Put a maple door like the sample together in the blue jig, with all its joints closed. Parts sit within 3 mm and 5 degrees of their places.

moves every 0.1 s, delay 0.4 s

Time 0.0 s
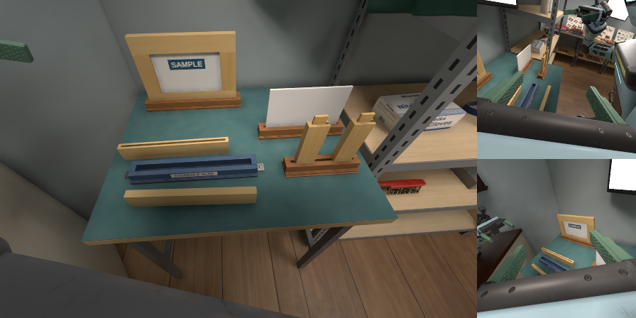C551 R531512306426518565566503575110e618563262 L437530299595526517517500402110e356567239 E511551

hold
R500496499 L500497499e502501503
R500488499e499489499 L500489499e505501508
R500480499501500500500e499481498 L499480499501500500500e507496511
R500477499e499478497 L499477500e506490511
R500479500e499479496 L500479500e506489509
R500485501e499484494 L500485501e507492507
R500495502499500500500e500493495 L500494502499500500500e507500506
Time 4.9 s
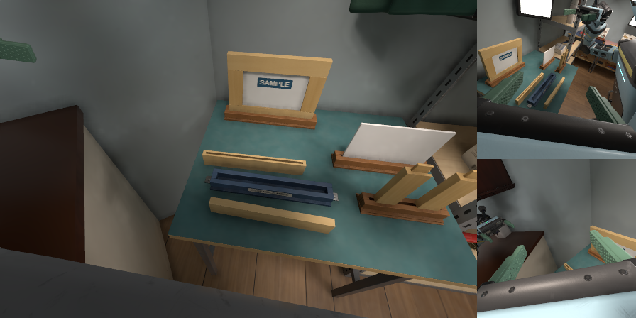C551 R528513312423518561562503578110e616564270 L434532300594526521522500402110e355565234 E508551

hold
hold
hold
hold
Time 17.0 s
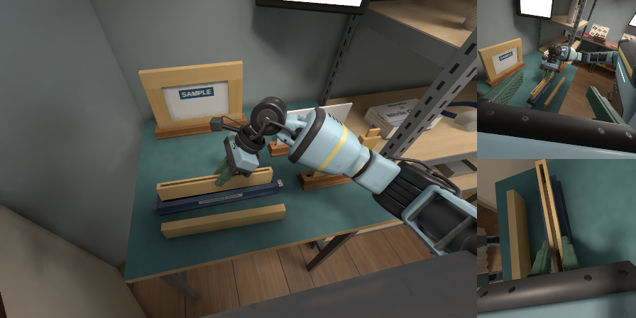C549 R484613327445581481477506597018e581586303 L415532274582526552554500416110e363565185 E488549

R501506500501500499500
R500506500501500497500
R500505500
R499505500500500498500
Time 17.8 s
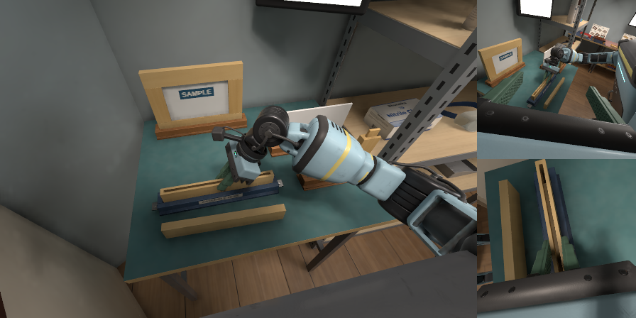C549 R485616326445583488477499597018e583587301 L415532274582526552554500416110e363565185 E488549

hold
hold
R500500500
hold
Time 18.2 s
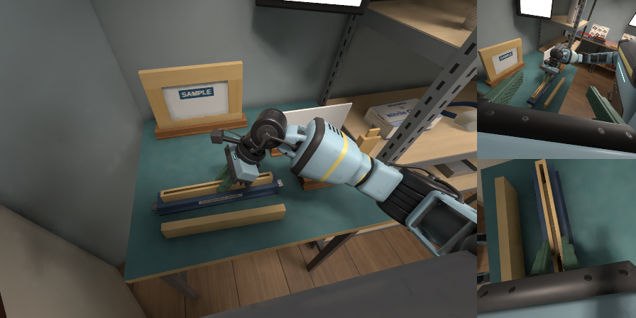C549 R484618326446583488477499597018e582588301 L415532274582526552554500416110e362565185 E488549

hold
hold
hold
R500500500500500500518
hold
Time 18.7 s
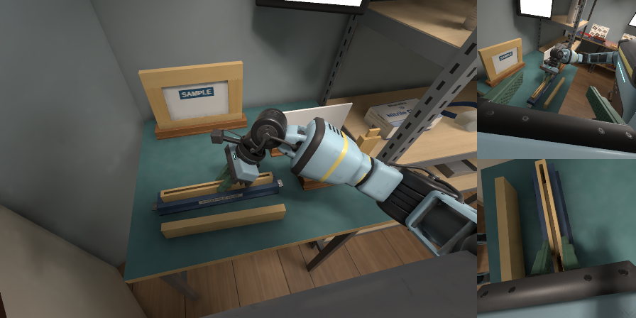C549 R484618326446583488477499597018e582588301 L415532274582526552554500416110e363565185 E488549

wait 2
R501496500
R504488500500500499500
R508480501500501499500
R511475502500504500500
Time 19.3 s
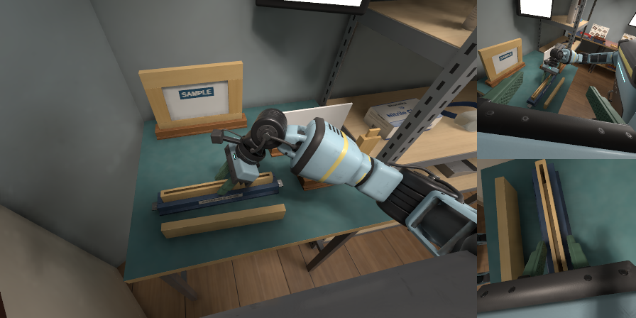C549 R484618326446583488477499597036e582588301 L415532274582526552554500416110e363565185 E488549

R518471502500510500538
R528468502500518500500
R535466503500524500500
R539467503500527500500
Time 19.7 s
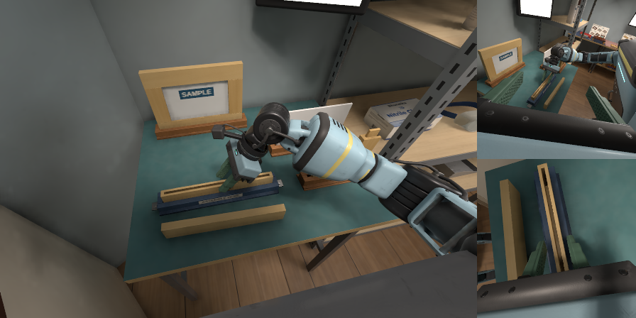C549 R486613326446584488477499597036e584586302 L415532274582526552554500416110e363565185 E488549

R541468503500528500500
R542469502500528500500
R543471502499529500500
R545473503499530500500
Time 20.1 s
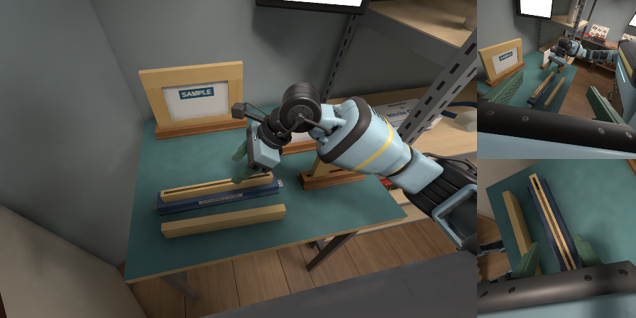C549 R497600327445584502502499600066e595581301 L415532274582526552554500416110e363565185 E488549

R547477505500530500500
R548481506500530500500
R548486507499530500500
R548492509499530500500
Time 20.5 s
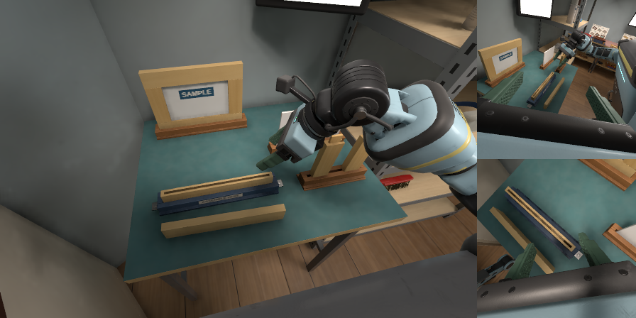C549 R516586329451584524544500590074e609573296 L415532274582526552554500416110e363565185 E488549

R545499511500529500500
R541506512500526500500
R531510511500520500500
R519511508500512500500
